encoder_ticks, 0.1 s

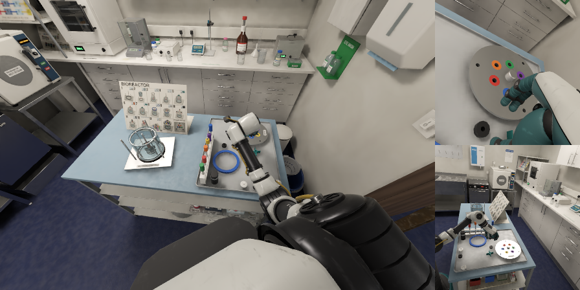R joints 14 18 99 -9 -88 47, 483 -400 107, 1 1 -100, 66 -75 0, 45, tips 15 17 125, 23 77 126, 6 77 126, -10 41 66, -21 39 59. Torso joints 449. Base. Head -25 50. Camera 61 -37 688, 58 -27 -77, -42 -91 0
2213,2248,3176,1944,1050,2579,45,15,17,125,23,77,126,6,77,126,-10,41,66,-21,39,59,449,0,0,2048,1763,2616

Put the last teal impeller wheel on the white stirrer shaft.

2182,2273,3154,1911,1031,2704,45,15,17,125,23,77,126,6,77,126,-10,41,66,-21,39,59,449,0,0,2048,1765,2616
